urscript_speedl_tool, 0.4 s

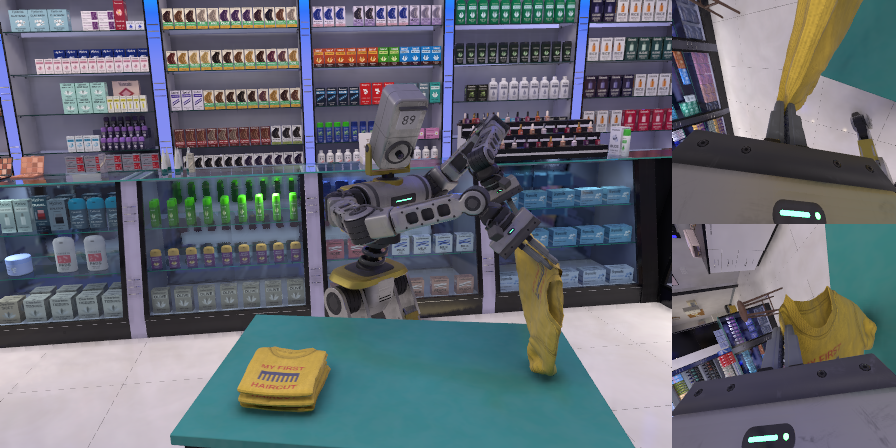R 457 360 1058, 72 61 -32, -62 78 9, 4. L 515 358 1439, 52 85 -7, -84 52 12, 3. Base. Camera 679, -1 24 97, 100 3 0

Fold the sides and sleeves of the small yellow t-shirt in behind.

speedl(in_tool([0.005, 0.094, -0.016, -0.09, 0.00, -0.02]), a=5) # right
rq_move(252) # right
speedl(in_tool([0.000, 0.095, 0.017, -0.09, -0.01, 0.01]), a=5) # left
rq_move(251) # left
set_base([0.000, 0.000, 0.000])
